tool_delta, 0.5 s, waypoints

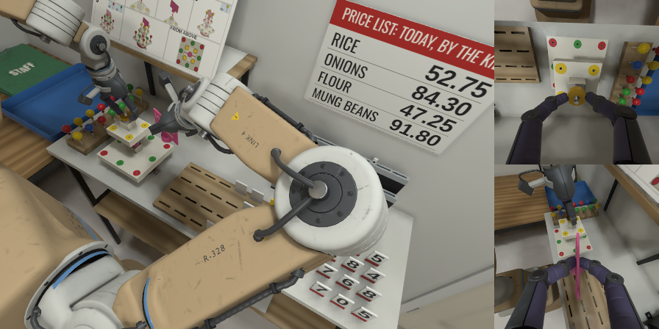R -139 455 470, -47 72 51, 74 0 68, 0, tips 0 -7 145, 0 8 146. L -282 546 592, 7 99 15, -91 0 42, 24, tips 0 21 146, 0 -20 146. Base. Camera 1617, 9 77 63, 99 -12 0

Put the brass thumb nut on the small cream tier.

R500500500500500500501t500511495i500483491 L500500500501516499510t500505500i500495500 B500500500
